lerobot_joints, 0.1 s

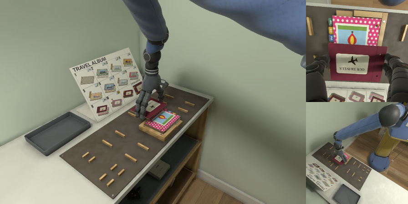R joints 111 16 125 95 48 15 89, 602 -770 89, 2 0 -100, 34 94 1, 151, tips 0 -87 177, 15 87 178, -15 87 178. Torso joints 745. Base. Camera 358 16 633, 24 -81 -53, -96 -29 0
{"j1.pos": 110.7, "j2.pos": 16.4, "j3.pos": 124.9, "j4.pos": 95.1, "j5.pos": 48.2, "j6.pos": 15.2, "j7.pos": 88.6, "grip.pos": 99, "thumb_x.pos": 0.0, "thumb_y.pos": -86.7, "thumb_z.pos": 176.9, "index_x.pos": 15.2, "index_y.pos": 86.8, "index_z.pos": 178.4, "middle_x.pos": -15.2, "middle_y.pos": 86.6, "middle_z.pos": 178.1, "t1.pos": 745.0, "forward.pos": 0.0, "left.pos": 0.0, "turn_left.pos": 0.0}

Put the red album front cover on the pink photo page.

{"j1.pos": 110.9, "j2.pos": 15.9, "j3.pos": 123.4, "j4.pos": 101.1, "j5.pos": 48.8, "j6.pos": 12.0, "j7.pos": 84.4, "grip.pos": 89, "thumb_x.pos": 0.0, "thumb_y.pos": -71.2, "thumb_z.pos": 181.2, "index_x.pos": 15.2, "index_y.pos": 74.2, "index_z.pos": 182.1, "middle_x.pos": -15.2, "middle_y.pos": 74.2, "middle_z.pos": 181.8, "t1.pos": 745.1, "forward.pos": 0.0, "left.pos": 0.0, "turn_left.pos": 0.0}
